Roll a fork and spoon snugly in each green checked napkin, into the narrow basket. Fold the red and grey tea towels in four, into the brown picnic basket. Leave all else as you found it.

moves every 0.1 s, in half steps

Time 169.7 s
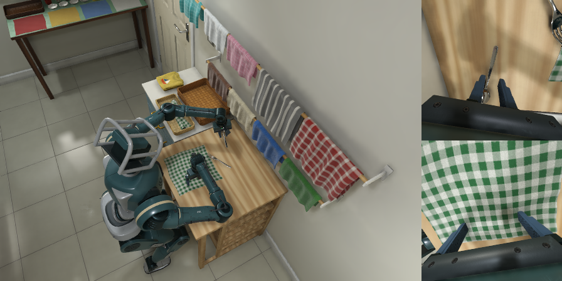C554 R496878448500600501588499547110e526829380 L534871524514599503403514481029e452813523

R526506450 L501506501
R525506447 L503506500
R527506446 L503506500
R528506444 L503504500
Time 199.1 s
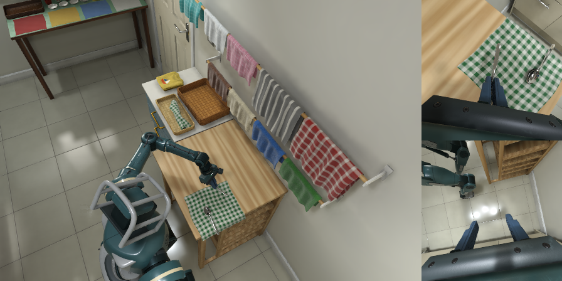C554 R554856283484594531588500547060e499803228 L519865431534591475441500419005e431817474

L489508418500522500500
L488510417500522500500
L488510417500522500500e534504488
L489512418499522501500e539504485
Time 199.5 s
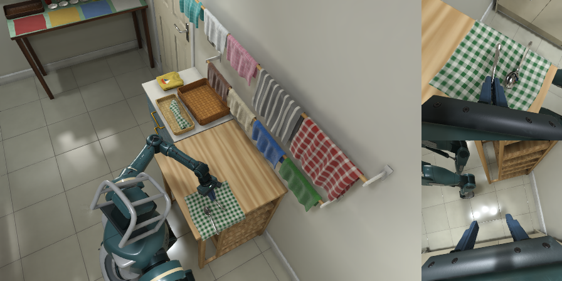C554 R554856283484594531588500547060e499803228 L516867413530591470429500430005e438819471

L491512422499522501500
L491512428500522500500
L490512435500522500500
L490510444500522500500
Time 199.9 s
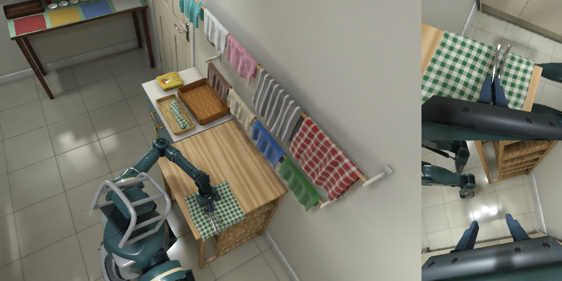C554 R554856283484594530588500547060e499803228 L514869398524591466418500442005e446821468

L493508455500522500500
L496506466500522500500
L497504477500520500500
L498502490500512500500
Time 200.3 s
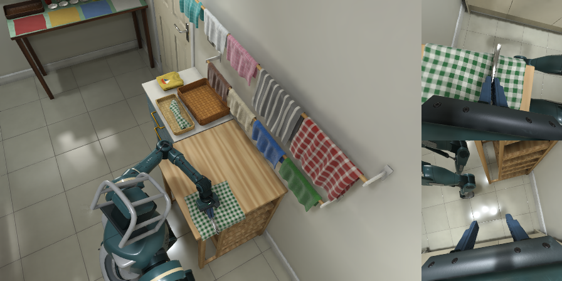C554 R554856283484594531588500547060e499803228 L513871390518591462410500457005e450822465

hold
L500500500
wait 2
L500504500
L500510500
